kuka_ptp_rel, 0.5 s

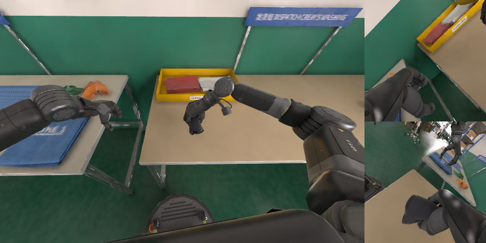R joints 72 46 -73 100 100 -64 -41, 447 -118 95, 0 0 -100, 5 100 0, 19, tips 15 26 125, 21 60 126, 4 59 125, -13 53 122, -27 54 109. L joints 77 64 -72 122 60 -70 45, 460 227 152, -1 0 -100, -97 25 1, 50, tips 15 -14 124, 21 -79 125, 4 -79 125, -13 -80 122, -27 -82 110. Torso joints 275. Base. Head -8 48. Camera 97 -10 559, 62 -9 -78, -14 -99 1

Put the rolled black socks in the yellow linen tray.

R: PTP_REL {A1 1.38, A2 -0.01, A3 -0.08, A4 -0.60, A5 -5.82, A6 3.35, A7 12.33}
R: GRIP(3.7)
L: GRIP(50.1)
